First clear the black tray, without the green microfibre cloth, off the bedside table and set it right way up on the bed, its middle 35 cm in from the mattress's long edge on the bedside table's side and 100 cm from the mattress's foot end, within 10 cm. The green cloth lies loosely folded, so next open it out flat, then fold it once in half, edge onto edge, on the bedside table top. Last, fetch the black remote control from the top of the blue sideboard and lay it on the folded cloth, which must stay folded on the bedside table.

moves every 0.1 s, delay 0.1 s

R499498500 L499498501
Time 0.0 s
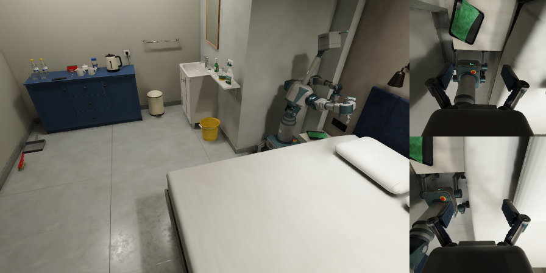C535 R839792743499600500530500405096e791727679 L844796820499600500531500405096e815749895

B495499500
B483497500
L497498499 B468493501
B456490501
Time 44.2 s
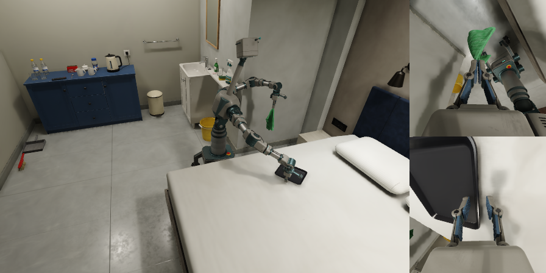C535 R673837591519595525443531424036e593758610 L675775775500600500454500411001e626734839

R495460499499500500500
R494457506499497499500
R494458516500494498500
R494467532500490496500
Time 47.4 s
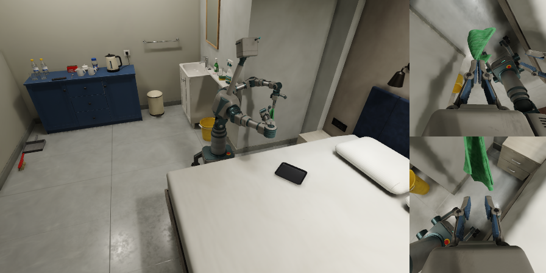C535 R655791750535567565586504449030e633752635 L675775775500600500454500411001e626734839

R497496526501494494500e517502520
R498497514e509502510
R498499505501499499500e503502504
hold
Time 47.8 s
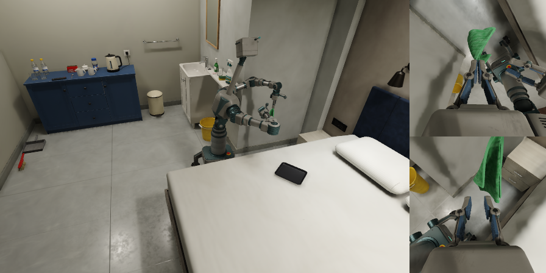C535 R654791757535564568589500454027e638752640 L675775775500600500454500411001e626734839

hold
hold
hold
hold
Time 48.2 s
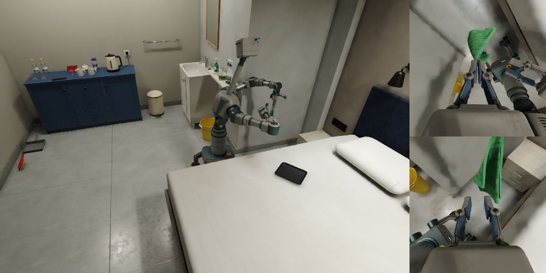C535 R654791757535564568589500455027e638752640 L675775775500600500454500411001e626734838

hold
R499499500
R499500500
hold
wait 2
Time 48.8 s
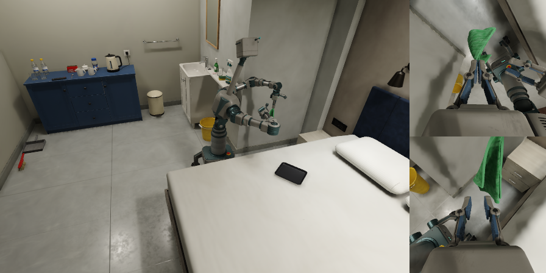C535 R654791757535564568589500455027e638752640 L675775775500600500454500411001e626734839

R503502506
R508506511
R512510516
R513513518
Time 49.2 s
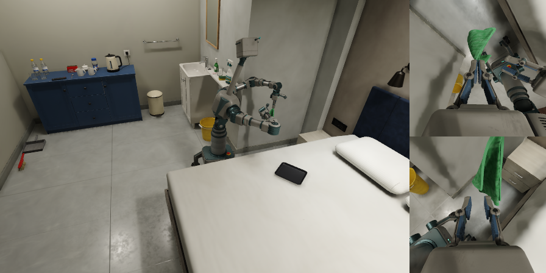C535 R658794761535564568589500455027e641754644 L675775775500600500454500411001e626734839

R512514518
R510513517
R508510515
R505508512
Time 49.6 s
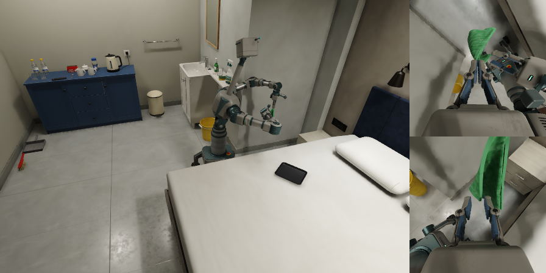C535 R663800768534564568589501454027e645758651 L675775775500600500454500411001e626734839

R502504507
hold
hold
R498499500500500499486
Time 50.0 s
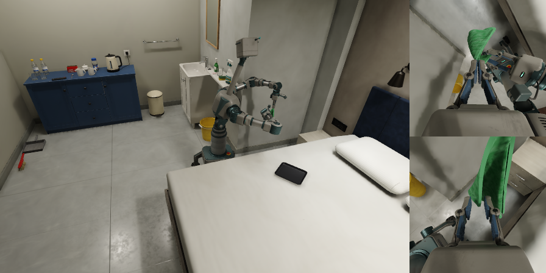C535 R663802770535564568589501454027e646759653 L675775775500600500454500411001e626734839

hold
hold
hold
R499498500499500500487
